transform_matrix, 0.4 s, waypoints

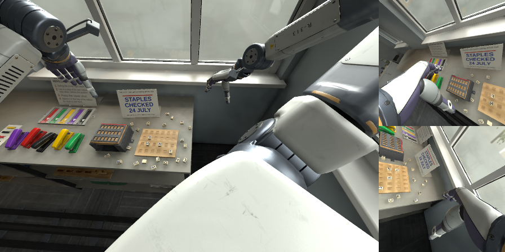R 346 -471 305, 0 0 -100, 100 0 0, 96, tips 15 -12 123, 21 106 124, 4 106 125, -13 107 122, -28 104 102. L 621 -65 411, 0 0 -100, -100 0 0, 96, tips 15 12 123, 21 -106 124, 4 -106 125, -13 -107 122, -28 -104 102. Base. Head -45 52. Camera 103 -52 675, 44 -43 -79, -70 -71 0
right matrix: 0.000 1.000 0.003 0.346 1.000 0.000 0.001 -0.471 0.001 0.003 -1.000 0.305; gripper: 0.096; thumb: 0.015 -0.012 0.123; index: 0.021 0.106 0.124; middle: 0.004 0.106 0.125; ring: -0.013 0.107 0.122; little: -0.028 0.104 0.102
left matrix: 0.001 -1.000 -0.001 0.621 -1.000 -0.001 0.001 -0.065 -0.001 0.001 -1.000 0.411; gripper: 0.096; thumb: 0.015 0.012 0.123; index: 0.021 -0.106 0.124; middle: 0.004 -0.106 0.125; ring: -0.013 -0.107 0.122; little: -0.028 -0.104 0.102
base: 0.000 0.000 0.000
head: -0.779 0.911

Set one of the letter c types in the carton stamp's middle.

right matrix: 0.000 1.000 0.000 0.346 1.000 0.000 0.000 -0.471 0.000 0.000 -1.000 0.304
left matrix: 0.000 -1.000 0.000 0.622 -1.000 0.000 0.000 -0.066 0.000 0.000 -1.000 0.411
base: 0.029 0.026 -0.253
